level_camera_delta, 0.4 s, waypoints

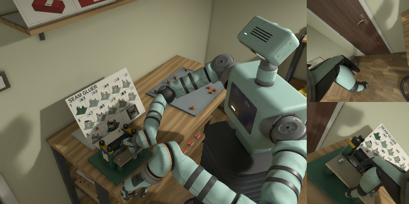R -117 897 771, -5 100 5, -74 -7 67, 60, tips 12 3 105, 20 76 105, 6 75 105. L -60 701 427, 0 100 0, 97 0 23, 20, tips 13 -16 104, 12 -62 105, 5 -36 62. Base. Camera 992, 0 61 79, 100 0 0

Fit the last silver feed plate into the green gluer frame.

R500501501500500501499t500500500i500499500m500500500 L500500500500500500499t500500500i500500500m500500500 B500500500
